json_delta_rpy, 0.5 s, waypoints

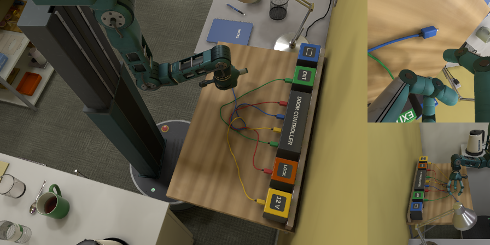R 365 127 71, 16 60 -79, 16 77 62, 47, tips 0 30 107, 28 16 153, -29 17 152. Base. Camera 467 -626 1207, -21 41 -89, 98 15 -16

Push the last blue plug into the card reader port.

{"arm": {"position": {"x": -15.7, "y": 14.6, "z": -35.1}, "rotation": {"roll": 0.5, "pitch": 1.7, "yaw": 17.6}, "thumb": {"thumb_x": 0.0, "thumb_y": 0.0, "thumb_z": -0.7}, "index": {"index_x": 0.3, "index_y": -0.4, "index_z": -0.1}, "middle": {"middle_x": 0.3, "middle_y": 0.3, "middle_z": 0.1}}}
